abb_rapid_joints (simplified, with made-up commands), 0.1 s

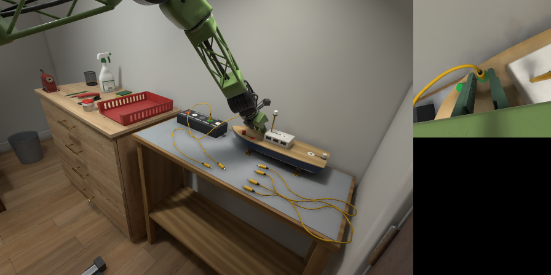R joints 1 65 77 -55 -10 46, 1193 14 934, 69 13 -71, 18 -98 -1, 25. Torso joints 816. Base. Camera 550 -621 1345, 43 77 -48, 88 -46 6
MoveAbsJ [1.1,65.5,76.6,-54.6,-10.4,45.9], v10, fine, tool0;
g_MoveTo 25.3;
Set_torso [815.6];
Set_base [0.0,0.0,0.0];

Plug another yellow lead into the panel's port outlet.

MoveAbsJ [1.2,64.3,78.3,-52.3,-10.8,43.5], v100, fine, tool0;
Set_base [0.1,0.0,0.0];
